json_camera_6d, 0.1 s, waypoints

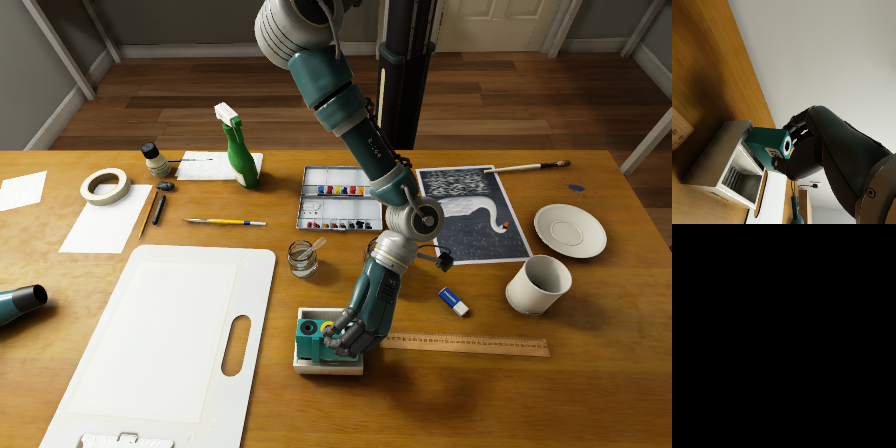R 11 180 582, -63 58 51, 2 68 -74, 26, tips 15 26 124, 20 67 125, 4 66 126, -13 65 122, -28 63 109. Base. Camera 685, -3 -60 -80
{"arm": {"position": [0.011, 0.180, 0.582], "rotation": [0.772, 0.456, 0.442, 0.022, 0.676, -0.736], "gripper": 0.026, "thumb": [0.015, 0.026, 0.124], "index": [0.020, 0.067, 0.125], "middle": [0.004, 0.066, 0.126], "ring": [-0.013, 0.065, 0.122], "little": [-0.028, 0.063, 0.109]}, "base": [0.000, 0.000, 0.000]}

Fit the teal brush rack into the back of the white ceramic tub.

{"arm": {"position": [0.014, 0.183, 0.586], "rotation": [0.789, 0.441, 0.427, 0.021, 0.676, -0.737], "gripper": 0.011, "thumb": [0.014, 0.061, 0.110], "index": [0.020, 0.046, 0.118], "middle": [0.004, 0.057, 0.121], "ring": [-0.012, 0.057, 0.119], "little": [-0.028, 0.063, 0.109]}, "base": [0.000, 0.000, 0.000]}
